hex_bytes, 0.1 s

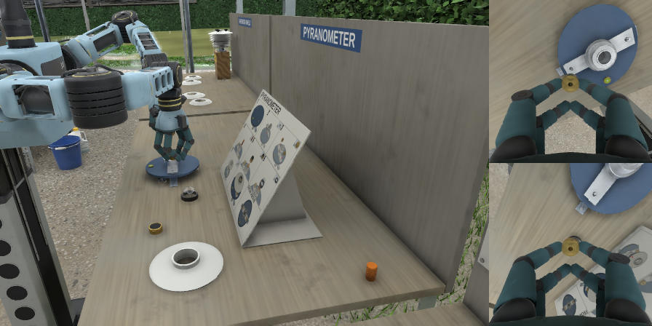R -202 371 900, 0 100 -1, 66 1 75, 20, tips 18 -18 131, 19 18 131, -19 7 127, -19 -6 127. L -281 376 1130, 0 100 0, -32 0 -95, 19, tips 19 18 130, 19 -18 131, -19 -7 127, -19 7 127. Base. Camera 498, -1 41 91, 100 3 0

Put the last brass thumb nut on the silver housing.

8B28A48257E97F378DF4A8008008008008008008008008008008008007FD80482B800800800F56800800800800800800800800800800800800800800800
